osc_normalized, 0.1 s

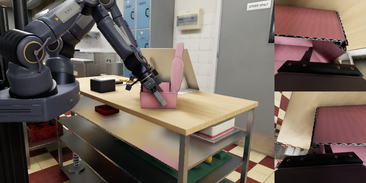R 564 -38 870, 58 -13 -80, 9 99 -10, 24. L 586 175 884, 61 -6 -79, 9 100 -1, 53. Base. Camera 400 -917 1103, 5 98 -20, 100 -5 1

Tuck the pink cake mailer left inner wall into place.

[0.000, 0.000, 0.000, 0.000, 0.000, 0.000, 0.56, 0.000, 0.000, 0.000, 0.000, 0.000, 0.000, 0.04, 0.000, 0.000, 0.000]
